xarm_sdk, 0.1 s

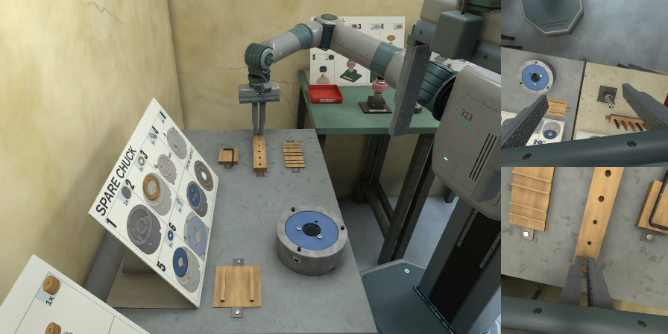R 490 -505 33, 0 0 -100, 98 -22 0, 9. L 527 219 414, 0 0 -100, 0 100 0, 128. Base. Camera 846 473 648, -25 -76 -59, -95 32 0
right.set_servo_cartesian([490.2, -505.3, 33.4, -179.8, -0.1, 77.5])
right.set_gripper_position(60)
left.set_servo_cartesian([527.2, 219.2, 414.2, 179.9, -0.1, -179.9])
left.set_gripper_position(850)
base.move(0.0, 0.0, 0.0)

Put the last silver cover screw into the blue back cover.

right.set_servo_cartesian([490.4, -505.2, 37.5, -179.8, -0.1, 77.5])
right.set_gripper_position(2)
left.set_servo_cartesian([527.4, 219.2, 414.1, 179.9, -0.1, -179.9])
